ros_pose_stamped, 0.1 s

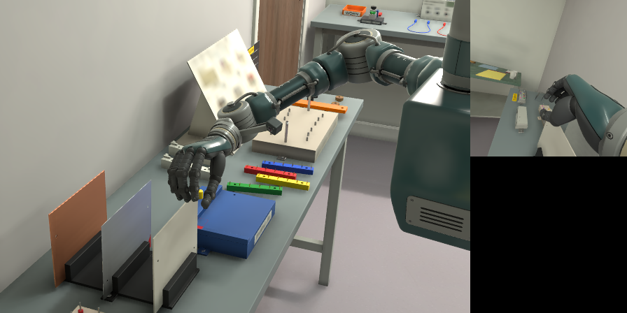R 457 85 236, -25 67 -70, 23 75 62, 24, tips 15 27 124, 21 66 125, 4 66 125, -12 67 122, -28 69 110. Base. Camera -92 982 815, 43 -80 -43, -87 -49 4
pose: {position: {x: 0.4566, y: 0.0852, z: 0.2359}, orientation: {x: -0.065, y: -0.921, z: -0.350, w: 0.158}}
gripper: {position: 0.0239}
thumb: {thumb_x: 0.0149, thumb_y: 0.0273, thumb_z: 0.1243}
index: {index_x: 0.0209, index_y: 0.0660, index_z: 0.1252}
middle: {middle_x: 0.0041, middle_y: 0.0663, middle_z: 0.1251}
ring: {ring_x: -0.0124, ring_y: 0.0671, ring_z: 0.1217}
little: {little_x: -0.0276, little_y: 0.0689, little_z: 0.1095}
base: {forward: 0.0000, left: 0.0000, turn_left: 0.000}

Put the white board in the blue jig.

pose: {position: {x: 0.4631, y: 0.0889, z: 0.2402}, orientation: {x: -0.150, y: -0.901, z: -0.374, w: 0.159}}
gripper: {position: 0.0245}
thumb: {thumb_x: 0.0146, thumb_y: 0.0271, thumb_z: 0.1245}
index: {index_x: 0.0209, index_y: 0.0666, index_z: 0.1259}
middle: {middle_x: 0.0041, middle_y: 0.0668, middle_z: 0.1257}
ring: {ring_x: -0.0125, ring_y: 0.0673, ring_z: 0.1218}
little: {little_x: -0.0276, little_y: 0.0688, little_z: 0.1095}
base: {forward: 0.0001, left: -0.0001, turn_left: 0.000}
